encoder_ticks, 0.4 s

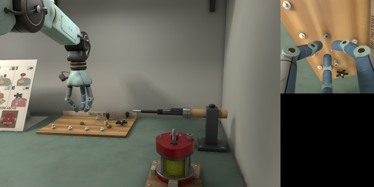R joints -21 62 36 -3 73 51, 632 248 79, 0 0 -100, 87 -49 0, 22, tips 0 -19 147, 17 9 146, -17 10 147. Torso joints 247. Base. Camera -31 -373 309, 86 47 -20, 47 -88 -3
1812,2758,2459,2011,2875,2629,22,0,-19,147,17,9,146,-17,10,147,247,0,0,2048

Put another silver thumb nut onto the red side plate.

1809,2783,2445,2008,2862,2628,22,0,-19,147,17,10,147,-17,10,147,248,0,0,2048
